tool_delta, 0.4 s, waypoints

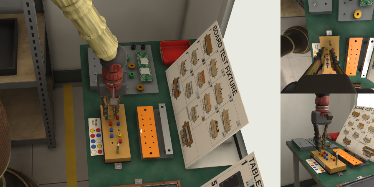R -12 1310 898, -1 100 0, 99 1 13, 15. Camera 1386, 5 80 60, 100 -7 0

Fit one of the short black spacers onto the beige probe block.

R510504438500500500513
